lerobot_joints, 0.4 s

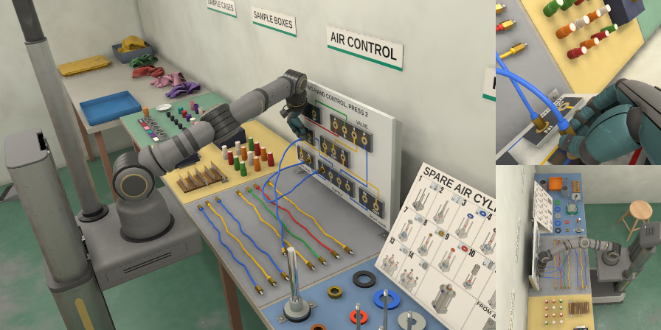R joints 13 68 63 45 135 -69 106, 637 123 184, 28 -33 -90, -1 94 -34, 7, tips 14 31 103, 15 51 105, 3 50 104. Torso joints 581. Base. Camera -79 -1129 881, 33 82 -48, 89 -43 -12
{"j1.pos": 13.2, "j2.pos": 67.9, "j3.pos": 63.2, "j4.pos": 45.4, "j5.pos": 135.3, "j6.pos": -69.0, "j7.pos": 105.6, "grip.pos": 9, "thumb_x.pos": 14.3, "thumb_y.pos": 31.0, "thumb_z.pos": 103.4, "index_x.pos": 15.2, "index_y.pos": 51.0, "index_z.pos": 105.2, "middle_x.pos": 2.9, "middle_y.pos": 50.1, "middle_z.pos": 104.4, "t1.pos": 581.1, "forward.pos": 0.0, "left.pos": 0.0, "turn_left.pos": 0.0}

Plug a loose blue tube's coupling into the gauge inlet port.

{"j1.pos": 11.5, "j2.pos": 69.1, "j3.pos": 62.9, "j4.pos": 41.5, "j5.pos": 135.1, "j6.pos": -70.1, "j7.pos": 104.4, "grip.pos": 0, "thumb_x.pos": 16.2, "thumb_y.pos": 58.8, "thumb_z.pos": 88.0, "index_x.pos": 16.8, "index_y.pos": 29.4, "index_z.pos": 94.9, "middle_x.pos": 3.7, "middle_y.pos": 39.7, "middle_z.pos": 99.7, "t1.pos": 581.2, "forward.pos": 0.0, "left.pos": 0.0, "turn_left.pos": 0.0}
